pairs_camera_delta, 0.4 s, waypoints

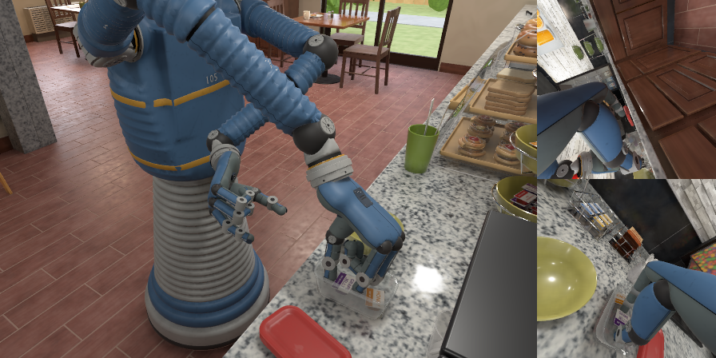R 177 211 771, -14 94 31, 80 29 -52, 27, tips 25 18 199, 32 78 199, 9 65 103, -18 60 95. L -15 109 983, 79 50 -36, 58 -43 69, 76, tips 26 -5 198, 26 -144 200, 11 -70 120, -18 -65 106. Camera 632, -1 -85 -52

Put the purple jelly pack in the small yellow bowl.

R: position x=+4 y=-57 z=-27 rotation rx=+0.1 ry=-0.1 rz=+0.2 grip=-16 thumb thumb_x=+2 thumb_y=+6 thumb_z=-1 index index_x=+0 index_y=-2 index_z=-1 middle middle_x=+0 middle_y=+0 middle_z=+1 ring ring_x=+0 ring_y=+1 ring_z=+0 | L: position x=+0 y=+0 z=+0 grip=+1 thumb thumb_x=+0 thumb_y=+0 thumb_z=+0 index index_x=+0 index_y=-1 index_z=+0 middle middle_x=+0 middle_y=+0 middle_z=+0 ring ring_x=+0 ring_y=+0 ring_z=+0
